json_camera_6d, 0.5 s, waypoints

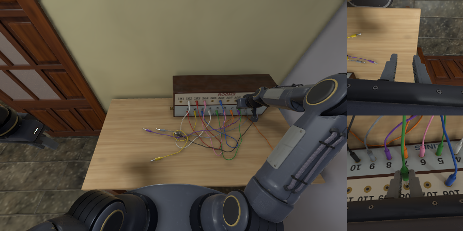R 382 -50 809, -1 13 99, -100 2 -2, 12. L -384 90 425, 0 52 85, -100 -4 2, 28. Base. Head 0 52. Camera 773, 0 -61 -79
{"right": {"position": [0.382, -0.050, 0.809], "rotation": [0.024, 0.991, -0.129, -1.000, 0.022, -0.015], "gripper": 0.012}, "left": {"position": [-0.384, 0.090, 0.425], "rotation": [-0.044, 0.851, -0.524, -0.999, -0.038, 0.023], "gripper": 0.028}, "base": [0.000, 0.000, 0.000], "head": [0.001, 0.909]}

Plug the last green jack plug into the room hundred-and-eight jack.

{"right": {"position": [0.381, -0.061, 0.818], "rotation": [0.024, 0.991, -0.129, -1.000, 0.022, -0.014], "gripper": 0.000}, "left": {"position": [-0.384, 0.090, 0.425], "rotation": [-0.044, 0.851, -0.524, -0.999, -0.037, 0.024], "gripper": 0.028}, "base": [0.000, 0.000, 0.000], "head": [0.001, 0.909]}
